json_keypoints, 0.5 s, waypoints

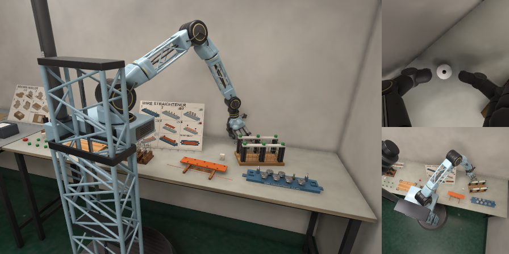R 710 -408 30, 22 -15 -97, -56 -83 0, 48, tips 0 -37 158, 30 124 157, 0 34 160, -30 125 157. Base. Camera -694 -687 653, 85 38 -36, 41 -91 2
{"arm": {"points": [683.9, -389.9, 145.8, 728.8, -379.7, 30.0, 690.6, -435.6, 30.0], "thumb": [0.0, -36.7, 157.8], "index": [30.3, 124.3, 157.0], "middle": [0.0, 34.4, 160.4], "ring": [-30.3, 124.5, 156.9]}, "base": [0.0, 0.0, 0.000]}

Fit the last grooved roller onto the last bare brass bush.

{"arm": {"points": [684.8, -391.2, 120.2, 725.3, -387.9, 4.3, 695.8, -430.6, 4.4], "thumb": [0.0, -28.8, 157.9], "index": [30.3, 124.2, 157.7], "middle": [0.0, 25.2, 160.3], "ring": [-30.3, 124.5, 156.8]}, "base": [0.0, 0.0, -0.001]}
